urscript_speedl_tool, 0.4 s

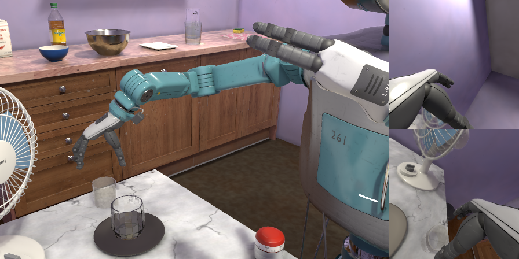R -238 440 868, 1 100 0, -99 1 -10, 92, tips 15 -7 124, 21 101 126, 4 100 126. L 126 77 482, -48 -9 87, 81 34 48, 96, tips 15 12 123, 21 -106 124, 4 -106 125. Camera 561, 0 37 93, 100 -1 0

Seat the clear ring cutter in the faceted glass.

speedl(in_tool([-0.001, 0.001, 0.036, 0.00, 0.00, 0.00]), a=5) # right
rq_move(36) # right
set_thumb([0.000, 0.012, 0.000]) # right
set_index([0.000, -0.017, 0.000]) # right
set_middle([0.000, -0.008, 0.000]) # right
speedl(in_tool([0.000, 0.000, 0.000, 0.00, 0.00, 0.00]), a=5) # left
rq_move(0) # left
set_thumb([0.000, 0.000, 0.000]) # left
set_index([0.000, 0.000, 0.000]) # left
set_middle([0.000, 0.000, 0.000]) # left
